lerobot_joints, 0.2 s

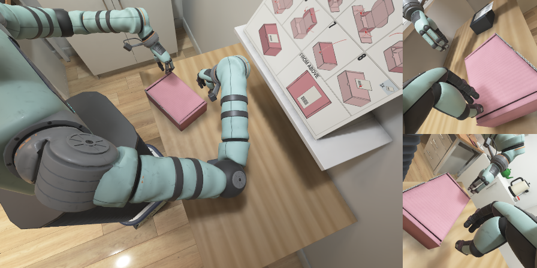R joints 44 44 -35 100 107 -88 -18, 464 -127 908, 5 0 -100, 4 100 0, 26, tips 13 20 104, 18 58 105, 4 59 106. L joints 40 40 -42 105 88 -77 -1, 432 76 862, 0 0 -100, -25 97 0, 10, tips 13 -24 105, 18 -46 106, 4 -46 106. Torso joints 273. Base. Camera 147 -422 1506, 27 27 -92, 72 -70 1
{"right_j1.pos": 43.8, "right_j2.pos": 43.9, "right_j3.pos": -34.8, "right_j4.pos": 99.6, "right_j5.pos": 107.2, "right_j6.pos": -87.8, "right_j7.pos": -17.9, "right_grip.pos": 32, "right_thumb_x.pos": 12.8, "right_thumb_y.pos": 19.9, "right_thumb_z.pos": 104.2, "right_index_x.pos": 17.9, "right_index_y.pos": 58.4, "right_index_z.pos": 105.2, "right_middle_x.pos": 3.5, "right_middle_y.pos": 58.9, "right_middle_z.pos": 105.7, "left_j1.pos": 39.6, "left_j2.pos": 39.6, "left_j3.pos": -42.1, "left_j4.pos": 105.5, "left_j5.pos": 88.3, "left_j6.pos": -77.3, "left_j7.pos": -0.9, "left_grip.pos": 12, "left_thumb_x.pos": 12.8, "left_thumb_y.pos": -24.1, "left_thumb_z.pos": 104.8, "left_index_x.pos": 18.0, "left_index_y.pos": -46.0, "left_index_z.pos": 106.2, "left_middle_x.pos": 3.5, "left_middle_y.pos": -46.4, "left_middle_z.pos": 105.9, "t1.pos": 272.8, "forward.pos": 0.0, "left.pos": 0.0, "turn_left.pos": 0.0}

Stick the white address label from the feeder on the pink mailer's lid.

{"right_j1.pos": 43.5, "right_j2.pos": 43.7, "right_j3.pos": -34.7, "right_j4.pos": 99.7, "right_j5.pos": 107.0, "right_j6.pos": -87.5, "right_j7.pos": -18.2, "right_grip.pos": 33, "right_thumb_x.pos": 12.9, "right_thumb_y.pos": 19.5, "right_thumb_z.pos": 104.3, "right_index_x.pos": 17.9, "right_index_y.pos": 58.6, "right_index_z.pos": 105.3, "right_middle_x.pos": 3.5, "right_middle_y.pos": 58.8, "right_middle_z.pos": 105.8, "left_j1.pos": 39.6, "left_j2.pos": 39.6, "left_j3.pos": -42.1, "left_j4.pos": 105.5, "left_j5.pos": 88.3, "left_j6.pos": -77.3, "left_j7.pos": -0.9, "left_grip.pos": 0, "left_thumb_x.pos": 12.8, "left_thumb_y.pos": -30.1, "left_thumb_z.pos": 104.2, "left_index_x.pos": 18.0, "left_index_y.pos": -41.8, "left_index_z.pos": 105.0, "left_middle_x.pos": 3.5, "left_middle_y.pos": -42.2, "left_middle_z.pos": 104.9, "t1.pos": 272.8, "forward.pos": 0.0, "left.pos": 0.0, "turn_left.pos": 0.0}
